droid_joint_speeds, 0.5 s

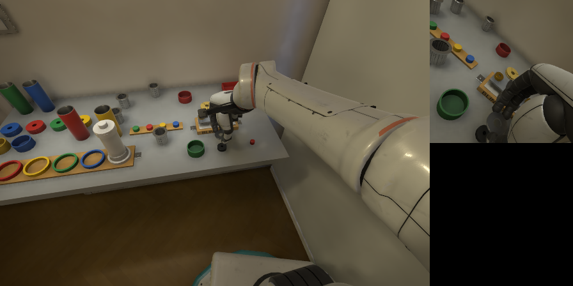R joints -20 -17 125 -5 39 -18, 493 188 76, 1 0 -100, 91 41 1, 34, tips 21 38 176, 33 94 178, 9 93 178, -14 58 82, -31 59 74. Torso joints 291. Base. Camera 19 164 556, 66 7 -74, 10 -100 0

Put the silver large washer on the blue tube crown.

[0.04, 0.33, -0.73, -0.14, 0.47, -0.14, 0.86, 0.000, 0.000, 0.000, 0.000, 0.000, 0.000, 0.000, 0.000, 0.000, -0.002, 0.006, -0.003, 0.000, 0.000, 0.000, 0.000, 0.000, 0.000, 0.000]
